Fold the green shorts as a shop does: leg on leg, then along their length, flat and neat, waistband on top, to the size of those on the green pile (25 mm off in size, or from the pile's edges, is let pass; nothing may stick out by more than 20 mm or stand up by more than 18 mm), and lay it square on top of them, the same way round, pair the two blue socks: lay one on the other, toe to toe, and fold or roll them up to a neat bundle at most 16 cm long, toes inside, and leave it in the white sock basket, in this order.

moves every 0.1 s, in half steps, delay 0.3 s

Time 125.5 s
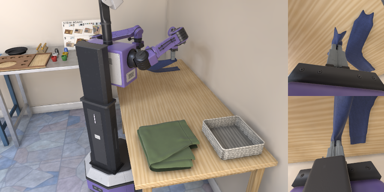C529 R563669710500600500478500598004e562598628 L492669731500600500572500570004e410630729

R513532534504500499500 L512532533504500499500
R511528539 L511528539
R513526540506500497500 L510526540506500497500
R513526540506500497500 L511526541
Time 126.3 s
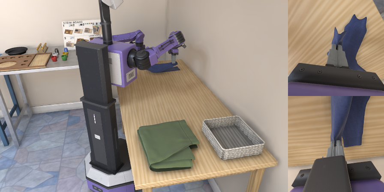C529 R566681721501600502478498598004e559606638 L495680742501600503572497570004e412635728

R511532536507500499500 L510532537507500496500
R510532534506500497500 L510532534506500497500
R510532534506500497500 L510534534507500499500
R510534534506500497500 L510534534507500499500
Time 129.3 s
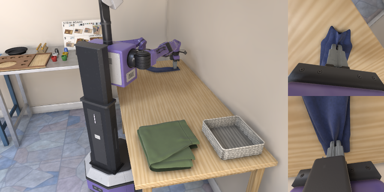C529 R572700739502600507478493597004e542629658 L500700760502600507572494569004e422643723

hold
hold
hold
hold
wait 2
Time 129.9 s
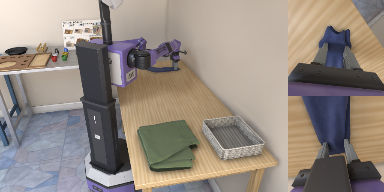C529 R572700739502600507478493597045e542629658 L500700760502600507572494569045e422643723

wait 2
R499482499501500499500 L499480499503500500500
R499462496503500497500 L497458494504502499500
R498436489506502497500 L497440491507506499500
R495422477504504499500e551428450 L501438486507514499500
R490420460500508500500e552426441 L506448480501524501500
R486428444497510503500 L518462475497532503500
R484436424493512504500 L525472471493538504500
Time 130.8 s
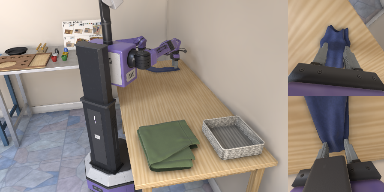C529 R572695739503600509478492597045e546624655 L500695760503600509572492569045e420641724

R484442409491514505500 L532480467493540504500
R481446395490514504500 L537482466491540505500
R479448386490514504500 L538486465491540505500
R477452385490512504500e536452401 L538488467491540505500
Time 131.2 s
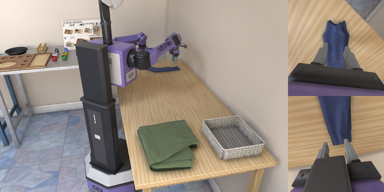C529 R570683731503600509483492598045e555611645 L502688756503600508582493556045e421637725

R477456385490514504500 L537492469493540504500
R477458390491514505500 L532498470496540504500
R478458394493516504500 L531500471499542501500
R477458399496518504500 L528504474500542500500
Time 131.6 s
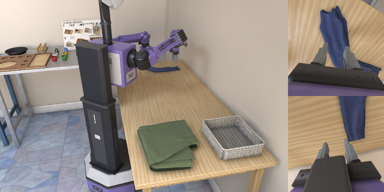C529 R568674713502600504491496600045e562600629 L509685751501600502593498536045e429633722

R477460399496520501500 L526508475500542500500
R477462399497520500500e509494398 L525514477500540500500
R478464397497520500500 L525518474500540500500
R478466397499520501500 L525522477500540500500
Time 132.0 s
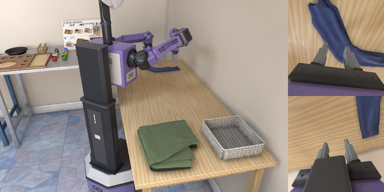C529 R564667695500600501500499600045e566595612 L514685746500600500599500512045e435632719

R478466397499520501500 L525526477500540500500
R477468396499518501500e502540397 L523530478500540500500
R477470399497518500500e506564404 L523532478500540500500
R479478413497516500500e509578421 L519528482501534499500
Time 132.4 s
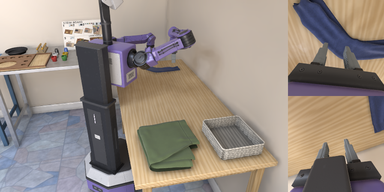C529 R561661678500600501511499599045e568595595 L518687742500600500599500489045e439632716

R486484432497514500500e506570445 L515524486500526500500
R492492459 L507516493499516499500
hold
hold
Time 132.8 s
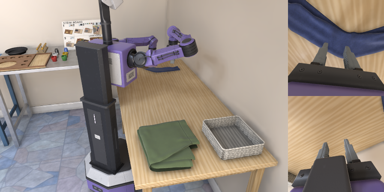C529 R557655662500600501521499598045e569604578 L522692738499600500594501466045e443634712

R499500499 L500500500
hold
hold
hold
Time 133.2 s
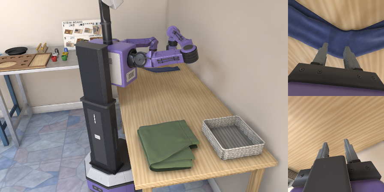C529 R556654656500600500525500597045e570610574 L523695738500600500592500460045e444635711

hold
R501498499
hold
hold
hold
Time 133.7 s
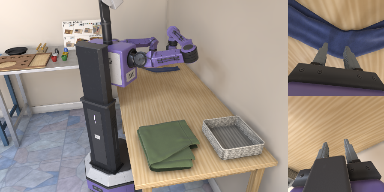C529 R556655656500600500525500597045e570610574 L523695737500600500592500460045e444635711

hold
L500502500500500500505
L500510503
L501522504
L500530506
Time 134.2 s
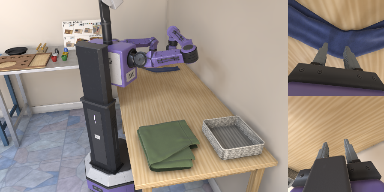C529 R556654656500600500525500597045e570610574 L523694737500600500592500460045e444635711

L503532506
L501526504
L500518503
L500510500
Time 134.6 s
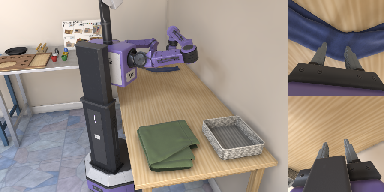C529 R556654656500600500525500597045e570610574 L524698738500600500592500460050e445636710

L500508500
L500508500
hold
hold
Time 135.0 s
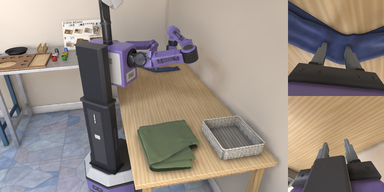C529 R556654656500600500525500597045e570610574 L524701738500600500592500460050e446637709

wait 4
L500506500500500500494
hold
L499506501500500500494
L499506501
L499506501500500500494
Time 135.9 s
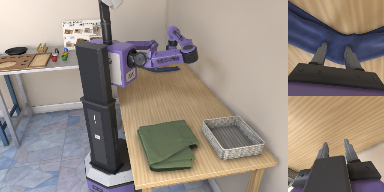C529 R556654656500600500525500597045e570610574 L524701738500600500592500460045e446637709

hold
L500508500500500500494
hold
L500506500500500500494
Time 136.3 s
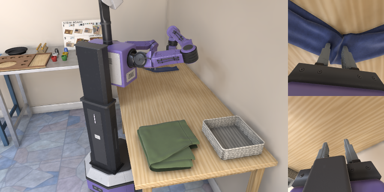C529 R556654656500600500525500597045e570610574 L524701738500600500592500460033e446638709

hold
L499506501499500501494
hold
L500508500500500500494
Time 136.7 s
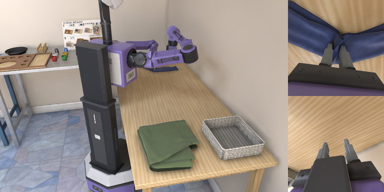C529 R556654656500600500525500597045e570610574 L524701738500600500592500460022e445638709

hold
L500506500500500500497
hold
L499506501499500501497
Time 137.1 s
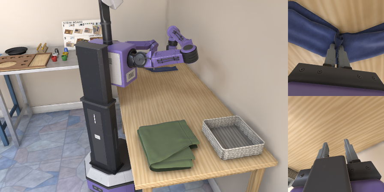C529 R556654656500600500525500597045e570610574 L524701738500600500592500460011e446637709

L499508501
hold
hold
L499506501
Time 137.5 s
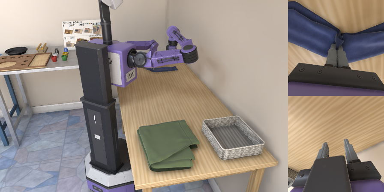C529 R556654656500600500525500597045e570610574 L524701738500600500592500460007e446638709

hold
hold
L499508501
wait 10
L499492499
L496478498497498500500
L495458494496498498500
L493438493494496497500
L493426490492494497500
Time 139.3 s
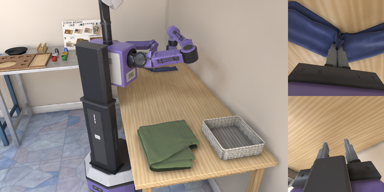C529 R556654656500600500525500597045e570610574 L524700738500600500592500460006e446637709

L493422490489492494500
L495422488485490492500
L496422490483486491500
L496422490483486491500
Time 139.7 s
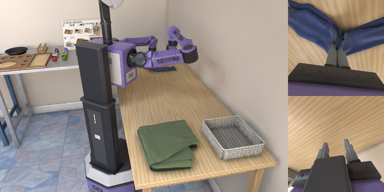C529 R556654656500600500525500597045e570610574 L523690737502600496593497462006e442634713

L498420489482484489500
L498422486483484488500
L498422486483484488500
L501424486483482488500
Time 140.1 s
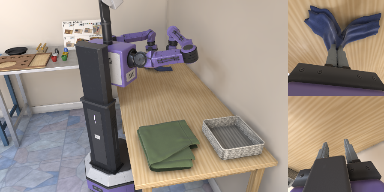C529 R556654656500600500525500597045e570610574 L522677736508599488595489470006e439629716

L503424486483478488500
L508426485484474485500
L512426483485470484500
L516428482484468482500
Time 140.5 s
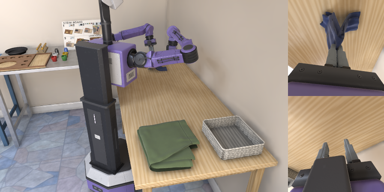C529 R556654656500600500525500597045e570610574 L522664733516597480596480481006e435625719

L518430484484468482500
L522436485485468484500
L526442487486468485500
L533450488489468485500
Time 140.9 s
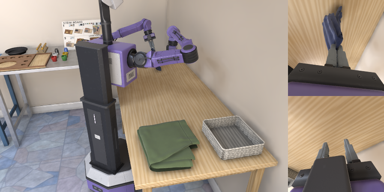C529 R556654656500600500525500597045e570610574 L524652730529593476595470499006e431624721

L539456489489468485500
L537468490492472486500
L531476493493476490500e513514493
hold
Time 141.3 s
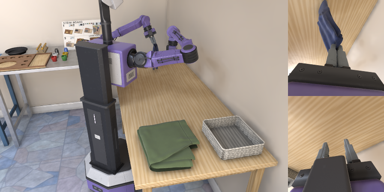C529 R556654656500600500525500597045e570610574 L529643728541588476591463519006e430624722

L510494499
hold
hold
hold
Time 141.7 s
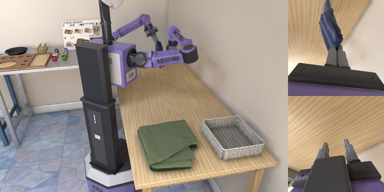C529 R556654656500600500525500597045e570610574 L534639727549585478585459531006e432626721

hold
hold
hold
hold
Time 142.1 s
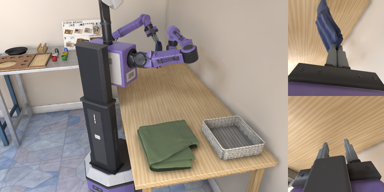C529 R556654656500600500525500597045e570610574 L534639727549584478585459532006e432626720

hold
hold
hold
hold
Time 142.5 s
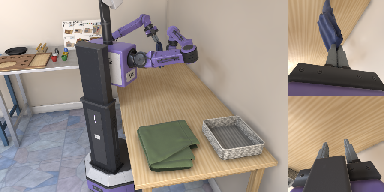C529 R556654656500600500525500597045e570610574 L534639727549584478585459531006e432626720

hold
hold
hold
hold
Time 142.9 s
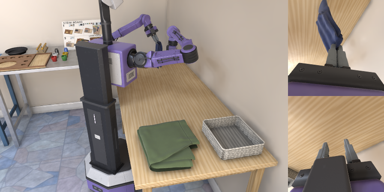C529 R556654656500600500525500597045e570610574 L534639727549584478585459531006e432626720

hold
hold
hold
hold
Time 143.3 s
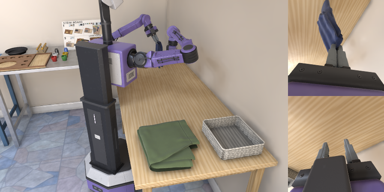C529 R556654656500600500525500597045e570610574 L534639727549584478585459531006e432626720

hold
L497508500500498497500
L494520500502498496500
L490536498502498493500
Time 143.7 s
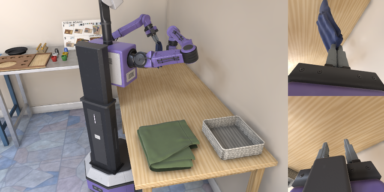C529 R556654656500600500525500597045e570610574 L534639727549584478585459531006e432626720

L485546495502500493500
L480552494502500490500
L476552492502500490500
L472552490502500490500
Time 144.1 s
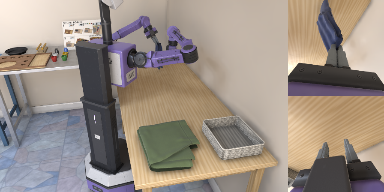C529 R556654656500600500525500597045e570610574 L533642727551583480584456532006e430629721

L468550489503500492500
L464548487503500492500
L462544486503500492500
L459542486503500489500
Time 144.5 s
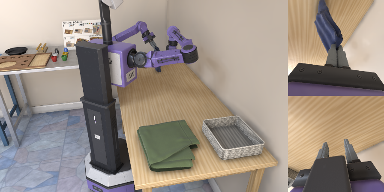C529 R556654656500600500525500597045e570610574 L529651726556581481582451531006e423638724

L457538486503500489500
L455538484503500489500
L454534483502500490500
L454534483502500490500
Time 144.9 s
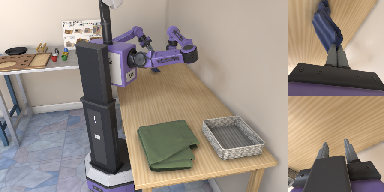C529 R556654656500600500525500597045e570610574 L523659723560578483579446530006e414647725

L452532484502500490500
L452532484505500490500
L452534484505500490500
L454534483503500492500
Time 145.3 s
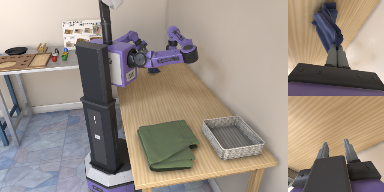C529 R556654656500600500525500597045e570610574 L515665720565575484575441529006e404655724

L455536484503500492500
L457538486503500492500
L457538486503500492500e433512483
L455538484503500492500e431506485
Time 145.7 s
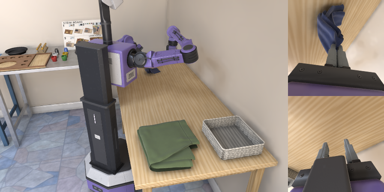C529 R556654656500600500525500597045e570610574 L507670718568572486572436527006e393661722

L455538484502502493500e430496486
L455538484502502493500e430492486
L455538484502500493500e433492483
L455536484503500492500
